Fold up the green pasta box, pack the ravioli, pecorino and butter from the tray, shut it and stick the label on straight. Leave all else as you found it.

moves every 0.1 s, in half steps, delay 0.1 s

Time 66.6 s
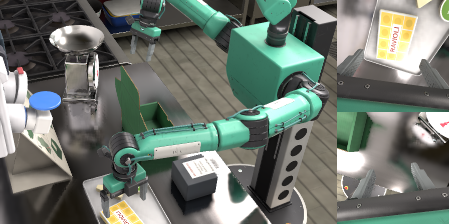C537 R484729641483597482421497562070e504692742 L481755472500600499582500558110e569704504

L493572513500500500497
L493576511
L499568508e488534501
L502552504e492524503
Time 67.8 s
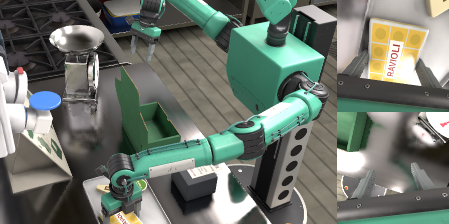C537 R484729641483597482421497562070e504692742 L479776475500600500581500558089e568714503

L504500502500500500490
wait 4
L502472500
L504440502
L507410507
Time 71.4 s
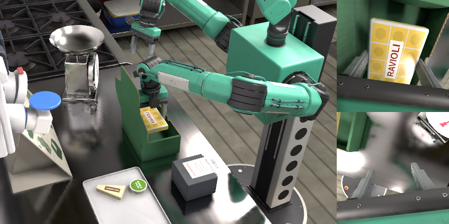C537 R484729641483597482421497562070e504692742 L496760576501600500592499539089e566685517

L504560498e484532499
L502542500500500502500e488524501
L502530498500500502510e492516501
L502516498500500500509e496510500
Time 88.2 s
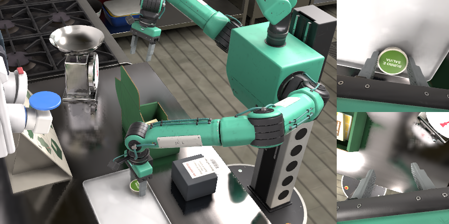C537 R484729641483597482421497562070e504692742 L489776511500600500452500588054e578698498

L504444500e503474508
L506418499e509462509
L514406495e516462505
L529406486500502500500e530464497
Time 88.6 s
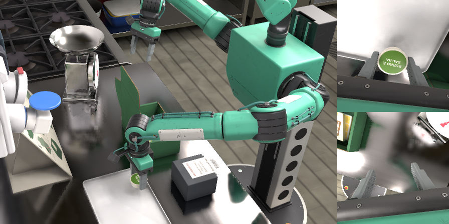C537 R484729641483597482421497562070e504692742 L489766511500600500452500588054e580693499

L548414482e545466488
L564430498500502500500e558468481
L576448521500504500500e562470481
L574468551e551474486
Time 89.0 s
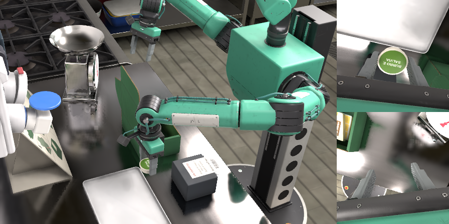C537 R484729641483597482421497562070e504692742 L498748509500600500453500588054e591685496

L564484574500504498500e535480495
L551494587500504498500e516482503
L538500594500504498500e499482512
L519502600e478482520
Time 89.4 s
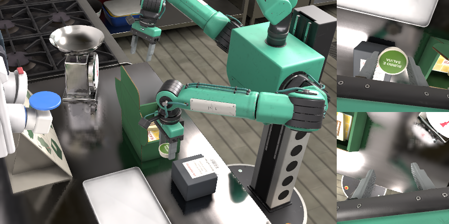C537 R485729641483597482421497562070e504692742 L512744523500600499456500590054e600679495

L501504602502504500500e459484531
L481504601502504500500e444486539
L469504598500504500500e434490546
L460506593e427494552
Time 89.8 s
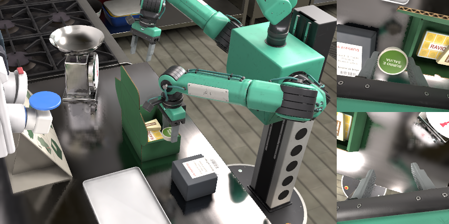C537 R485729641483597482421497562070e504692742 L512744544500600500459500591054e593675501

L456510589502502500500e429498554
L461530577502504502500e434510548
L471554562e441522537
L485574535e454532518
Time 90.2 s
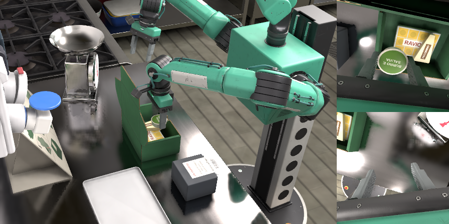C537 R484729641483597482421497562070e504692742 L503748563501600500461501592054e578674512

L495584510e468536503
L502574498
L504554498
L504538498
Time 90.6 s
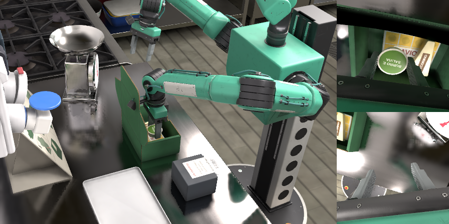C537 R484729641483597482421497562070e504692742 L501765568500600500461500592054e571681514

L504528500500500500510
L502514498500500500509
hold
hold
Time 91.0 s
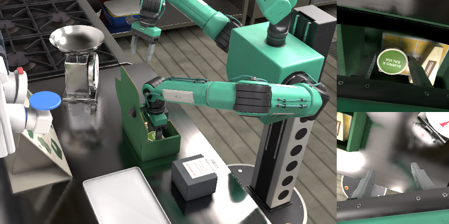C537 R484729641483597482421497562070e504692742 L501771568500600500461500592063e569684514

L504498500
hold
hold
hold
L502470498
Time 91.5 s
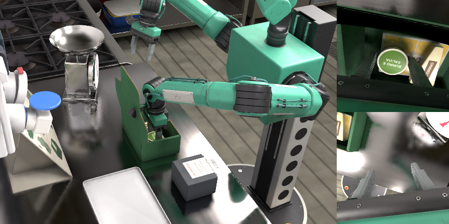C537 R484729641483597482421497562070e504692742 L501771568500600500461500592063e569684514

L502440498e514474505
L502412498e519462508
L508400499e524462504
L525400490500500502500e541460494
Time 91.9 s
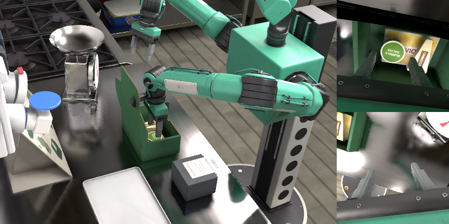C537 R484729641483597482421497562070e504692742 L501757568500600500461500592063e572679515

L546412478498500504500e558460481
L565424470497500506500e571464470
L575436466497500506500
L565452471498500504500
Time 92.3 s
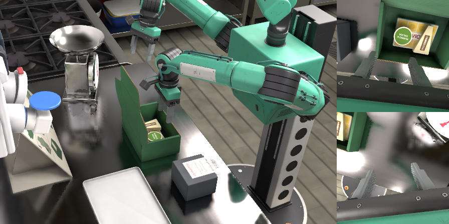C537 R484729641483597482421498562070e504692742 L511740563496600498461500592063e585670511

L546466480498500504500
L525484490
hold
hold
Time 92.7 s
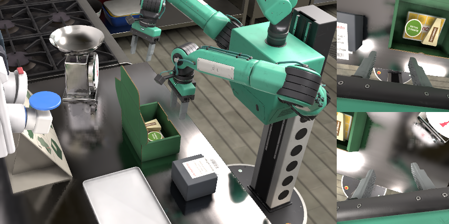C537 R485729641483597482421497562070e504692742 L520734560493600497461500592063e596667506

hold
B500499501
B499494507
B496484518
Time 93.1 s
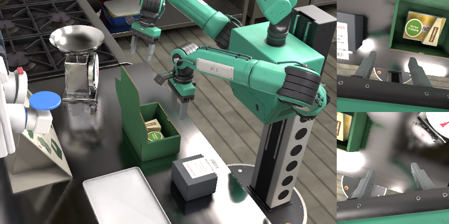C537 R484729640483597482421497561070e504692742 L520734559494600497461500592063e596667506

B493471530
B491460541
B490451551
B489444559
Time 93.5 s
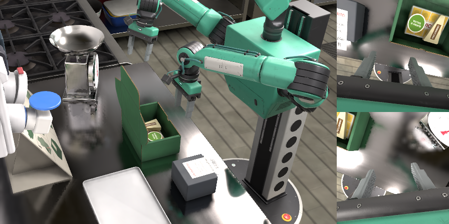C537 R482729640484597480415497553070e493692743 L525734563494600497452500588063e605667515

B489439565
B488437567
B488437567
B489440564
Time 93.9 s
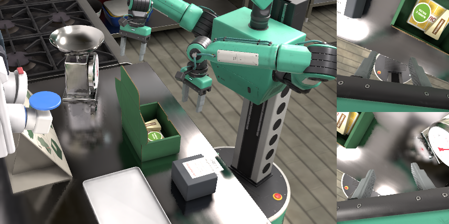C537 R475729638489597477407497535070e467692741 L533734571495600496436500577063e620667539

B489445558
B490452550
B492461541
B494472530
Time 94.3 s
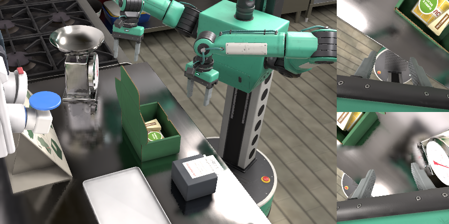C537 R470729636493597476402498520070e445692736 L538734579496600495424500565063e631667563

B496485516
L506498499
hold
hold
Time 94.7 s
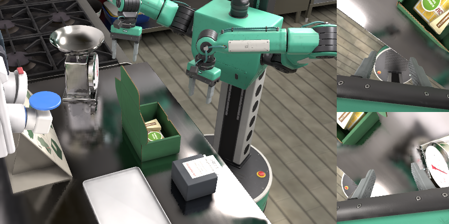C537 R470729635494597475401497515070e437692733 L540734581496600495421500562063e634667571

hold
hold
hold
hold
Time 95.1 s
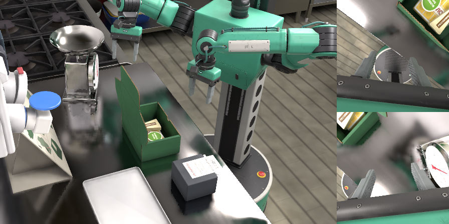C537 R470729635494597475401498515070e437692733 L540734581496600494421500562063e633667571

hold
R503496494500502500500 L491496489500510502500
R501496486 L478492476500520502500
R500496478502504498500 L465492465500528502500
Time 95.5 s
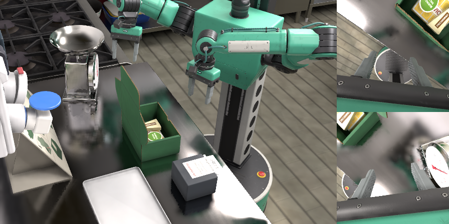C537 R470729634494597475401498516070e437692733 L538733580495600495424500566063e633668571

R498494474502506498500 L459490458500534502500
R498492472502506498500 L456488454500538502500e465522487
R499492470502506498500 L456488454500538504500e463522489
R499492466502508498500 L456488456500538504500e463522491
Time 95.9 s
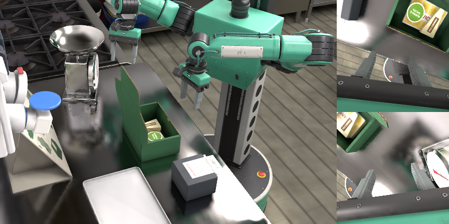C537 R469728628494597478402499520070e438690727 L529731570493600497444499583063e626672568

R497490462502508498500 L458488454500538504503
R497490460502508498500 L456488454500538504500
R499492460504508498500 L456488454500538504500
R499492462504508496500 L456488456500536504500
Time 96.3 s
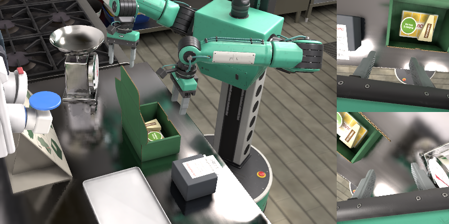C537 R468726619495598480403500526070e439687719 L519729560490599500470497595066e618677566

R497490462502508496497e512486459 L456488456500536504500e448522501
R497490464500508498500 L456488456500538504500e441520505
R499490464502508498500 L456486456500538504500e437524507
R499492468502508498500 L456488454500538504500e433526510
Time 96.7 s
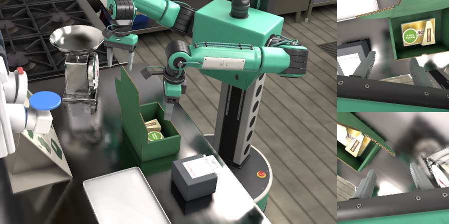C537 R467725611496598483405502532067e441684710 L508726550488599503498496600066e607682566

R499494470502506498500 L458490454498538504500
R498494476502506500500 L458488456498536504500
R500494480500504500500 L457488460498534504500
R499494484500504500500 L467490467500528502500
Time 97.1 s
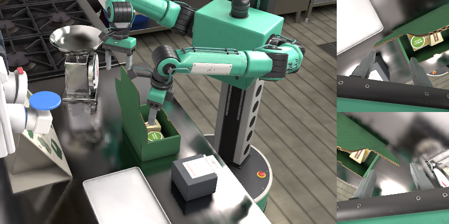C537 R466724604496599485407502536067e443682703 L499724540487599507525497597066e593687569

R501494488 L478492478500520502500
L491496489498510502500
R504498498500500500500
R504498500
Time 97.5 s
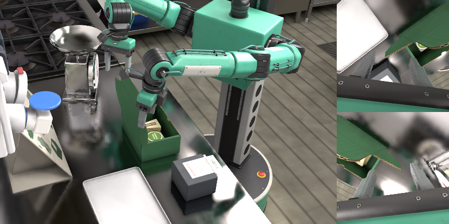C537 R466723602496599485407502538067e444682700 L494723535487599508538497593066e581691574

hold
R502502500500500500495 L502502502500500500496
R502524498 L500524504
R501548494500500500491 L497548506500500500495
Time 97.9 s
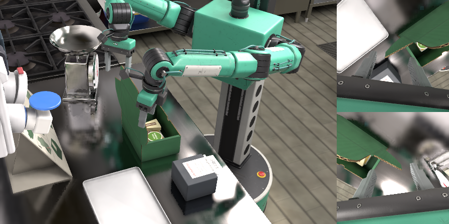C537 R466724602497599485407502538067e444682700 L494724535487599508538497593062e581691574

R501556492 L498556504e507522489
R501548492 L497550506
R502526496 L501526506
R504506500
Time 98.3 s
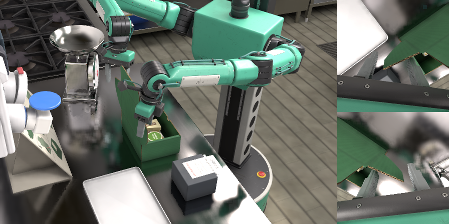C537 R466735600497599486407502538058e442686699 L492735536487599508538497593057e583695571

hold
R504498502500500500491 L504498502500500502491
hold
hold
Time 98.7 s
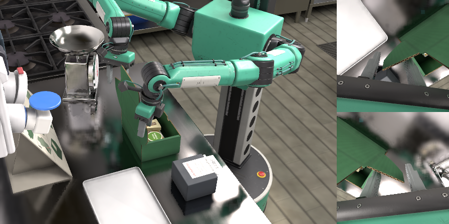C537 R466736600497599485407503538049e442687698 L492735536487599508537498593048e584695571

hold
R504496500500500502476 L504498502500500500477
R510496505 L512498503
R517498510500500500489 L522498506500500500489
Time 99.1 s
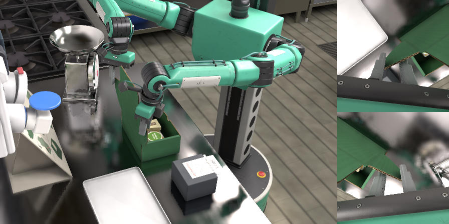C537 R466736600496599485407502538025e442687698 L493735536487599508537497593026e584695570

R525498510e504492500 L527498510
R530496507500500500491 L527496514500500500491
R534494501 L526494522
R532496499500502500497 L524496524
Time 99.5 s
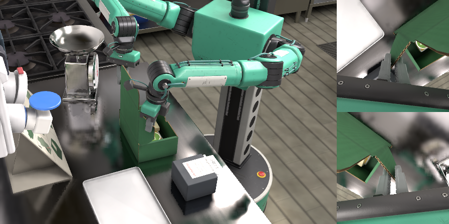C537 R471735602497599485407503537009e443685699 L497735539487599508538498592008e590694567

R522498498 L514498519
R510498499500500500504
hold
hold
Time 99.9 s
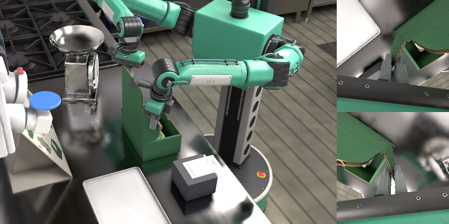C537 R475735601497599486407502537008e443684697 L500735541487599508538498593007e595693566

hold
R504498502500500500492 L504496504500500500495
L502496504
R502498502
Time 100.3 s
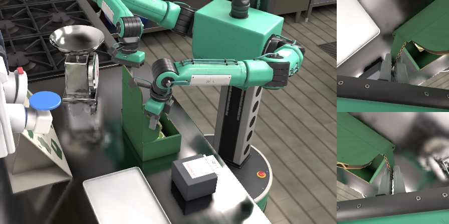C537 R475735601497599486407502537002e443684697 L499735542487599508538497592004e595693566

R500498504498502500500
R500498504
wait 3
R502498502498512502500 L508498501500488502500
R506498501498520502500 L510498503500478502500
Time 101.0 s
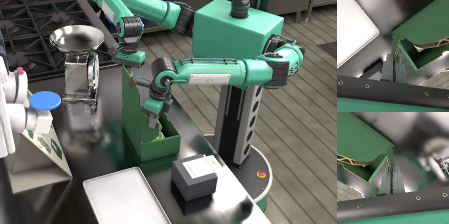C537 R475735601497599486407502537002e444684697 L499735543487599508539498592002e595693566

R510498499498528502500 L511498507500472502500
R512498499498534502500 L511498509500466502500
R514498497496538504500 L511498511500464502500
R516500497496538504500 L511500511500464504500e518488498
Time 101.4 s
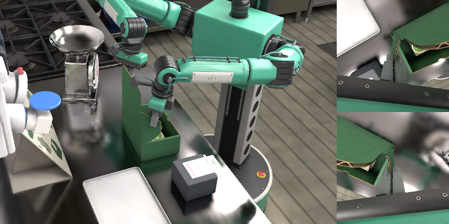C537 R477735600493599487415501553002e445682695 L500735545484599504522500598002e599691565

R516500497495536506500 L511500513499462506500e522486498
R516500495493536507500e519478484 L511500513499462508500e522488498
R516502495493536507500e522478482 L511502513501464508500e522492496
R516502495493536507500e520480480 L511502513501464510500e522492496
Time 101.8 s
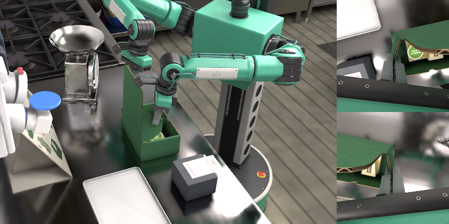C537 R480736599485598487432499573002e449678691 L501736548479598498496501600002e604687564

R516502495491536509500e520482480 L511502513501464510500e524490496
R516502495491534509500e522482478 L511504513501466512500
R515504493489534511500 L511504513501466514500
R516506495489534511500 L509506515501466516500
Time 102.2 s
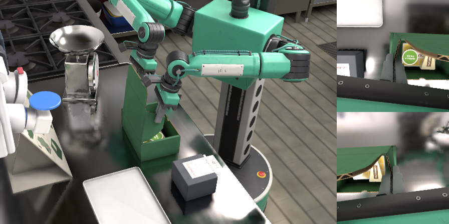C537 R483737598476596488452499588002e454673687 L503737551473596491472501596002e610684564

R518506498487528515500 L511508513500472518500
R518510500486522519500 L515512511498478522500
R520514504484514525500 L519516510494486528500
R523516508485506529500 L523520508491492529500e557504491
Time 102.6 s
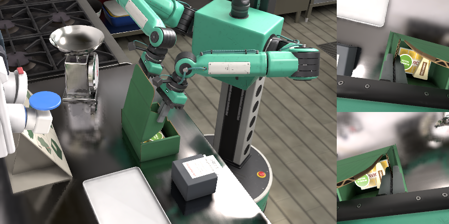C537 R486739597462591486472503596002e460669683 L504739554462591483453497588002e618683563

R523520510487500531500e543474472 L524522506489498529500e557508491
R519520510487498531500 L522524504489502529510e553516489
R515518509490496527500 L518520504490504523506
R511516509494494522500 L514516503490506517500
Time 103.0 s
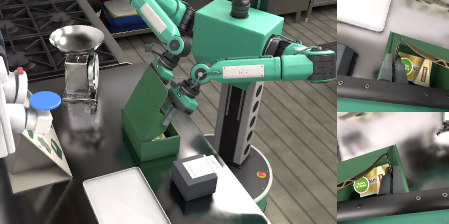C537 R491743598442579478472506596002e468663677 L508743556443578475453494588012e631684561

R507514509498492518500 L510514505489508515507
R507512509499492516500 L508514503489508515500
R505506506499496510500 L504512502488504521500
L498510500486502527500
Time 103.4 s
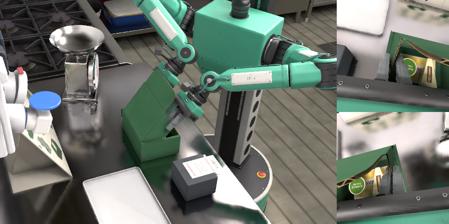C537 R492747600432568473466504594002e474661673 L511747556432568472458496591014e637688559

L494508499485502531500
L494508499485500531500
L496508500485500531500
L496508502483500531500e516590483
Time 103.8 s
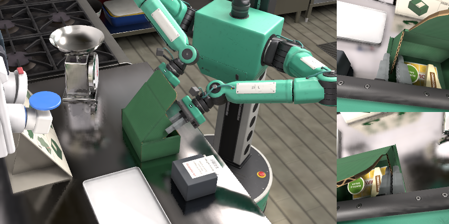C537 R493747600432568473466504594002e474661672 L510749555419549466460497592014e643702555

L494508501483500531500e513588487
L494506501485500529500
L496504500490500523500
L498502500492500517500
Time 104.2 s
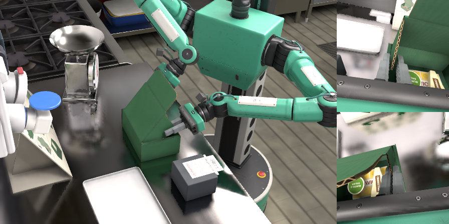C537 R493747600432568473466504594002e475661672 L509751555411526462461498592014e646721552

L500500502495500510500
L500500502
hold
L500498502498500500487
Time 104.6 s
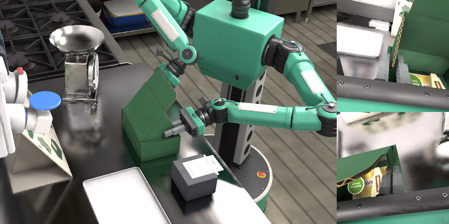C537 R493747600432568473466503594002e475661672 L508752555409517461461498592014e647728552

hold
hold
hold
hold
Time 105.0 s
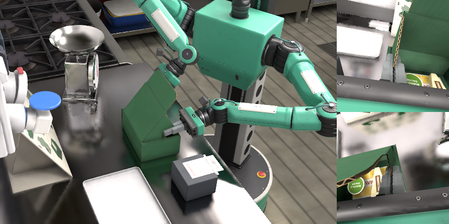C537 R493747600432568473466503594002e475661672 L508752555409517462461499592002e647728552

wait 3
L498498502
hold
hold
L500498502500500500500
hold
R502498502498498500512
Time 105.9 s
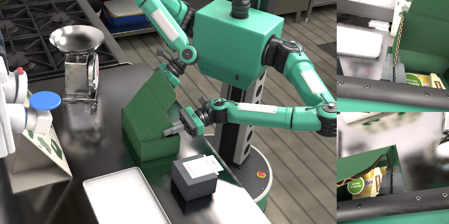C537 R493747600431568473466503594002e475661672 L508752555409517462461499592002e646728552

hold
hold
hold
R502496504
R519482510
